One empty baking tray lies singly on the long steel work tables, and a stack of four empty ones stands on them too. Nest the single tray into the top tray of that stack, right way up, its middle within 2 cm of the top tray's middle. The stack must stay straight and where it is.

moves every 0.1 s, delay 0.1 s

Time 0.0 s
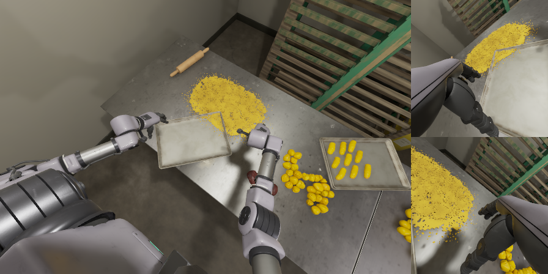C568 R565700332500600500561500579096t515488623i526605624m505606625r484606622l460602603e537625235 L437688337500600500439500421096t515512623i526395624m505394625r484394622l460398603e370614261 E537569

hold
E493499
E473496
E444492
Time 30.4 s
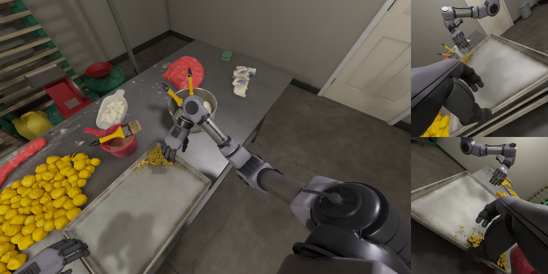C556 R471644330489598487441483421052t515513624i523580625m505580625r486580622l465581609e542632307 L402645239510598516440518422051t515487624i523421625m505421625r486421622l465421610e438635170 E449556

R509470493 L509469493
R507479494 L507479494m500499500
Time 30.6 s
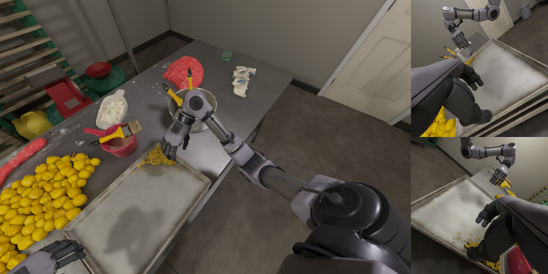C556 R472639329489598487441483421052t515513624i523580625m505580625r486580622l465581609e543632308 L404640238510598516440518422052t515487624i523420625m505420625r486420622l465419610e437635169 E449556

R505486496 L505487496
hold
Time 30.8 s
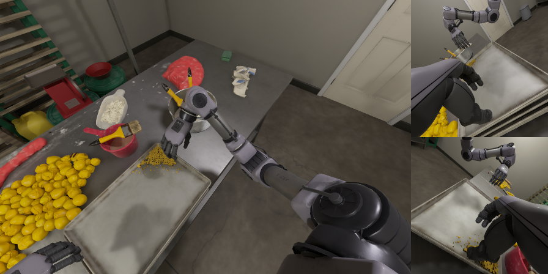C556 R474635328489598487441483421052t515513624i523580625m505580625r486580622l465581609e545631310 L405636237510598515440518422052t515487624i524420625m505420625r486420622l465419610e435633167 E449556

R501498500 L500498499
hold
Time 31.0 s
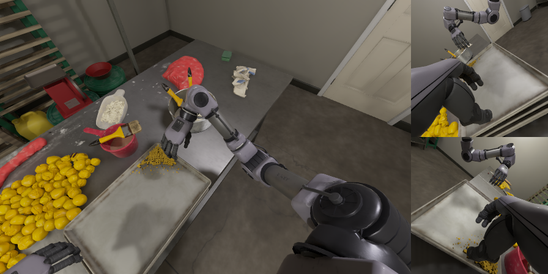C556 R474634327489598486441482421052t515513624i523580625m505580625r486580622l465581609e546630311 L405635237510598516440518422052t515487624i524420625m505420625r486420622l465419610e435633166 E449556

R500500500 L500500500
hold
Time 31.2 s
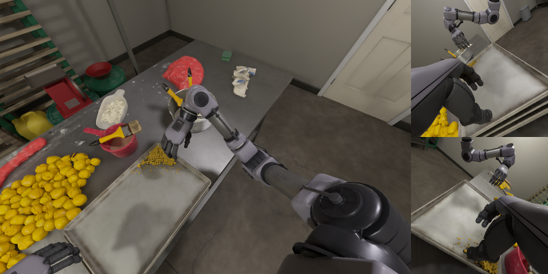C556 R474634327489598486441482421052t515513624i523580625m505580625r486580622l465581609e546630311 L405635237510598516440518422052t515487624i524420625m505420625r486420622l465419610e434633166 E449556

hold
hold
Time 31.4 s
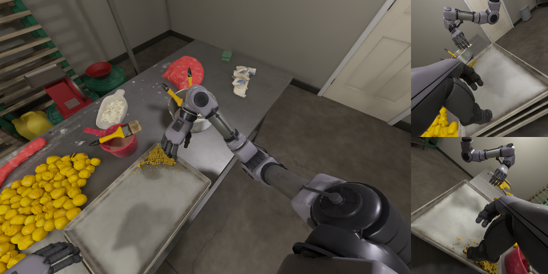C556 R474634327489598486441482421052t515513624i523580625m505580625r486580622l465581609e546630311 L405635237510598516440519422052t515487624i524420625m505420625r486420622l465419610e434633166 E449556

hold
hold
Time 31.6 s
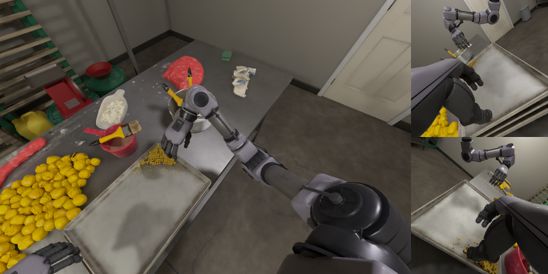C556 R474634327489598486441482421052t515513624i523580625m505580625r486580622l465581609e546630311 L405635237510598516440519422052t515487624i524420625m505420625r486420622l465419610e434633166 E449556

hold
hold
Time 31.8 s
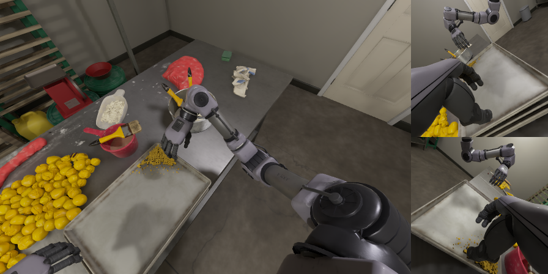C556 R474634327489598486441482421052t515513624i523580625m505580625r486580622l465581609e546630311 L406635237510598516440519422052t515487624i524420625m505420625r486420622l465419610e434633166 E449556

done
